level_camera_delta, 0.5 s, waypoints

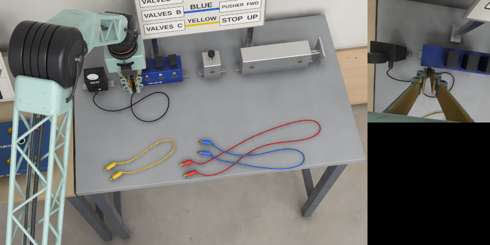R -238 1513 851, 0 100 -1, 99 0 11, 12. Camera 2426, -4 90 42, 100 4 0

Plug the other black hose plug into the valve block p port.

R499500517501500500488
